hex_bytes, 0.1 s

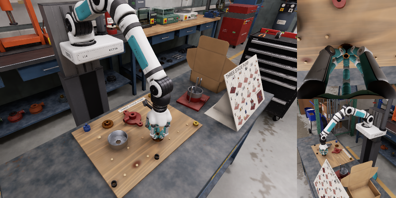R 52 561 505, 0 100 -1, 96 -1 -27, 15, tips 0 -18 147, 16 -5 146, 9 12 147, -9 11 147, -16 -5 146. Base. Camera 609, 1 59 81, 100 -1 0

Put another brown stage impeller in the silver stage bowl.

8B284D73C78B7CA7E4FEB800800800800800800800800800800800800800800800800800800
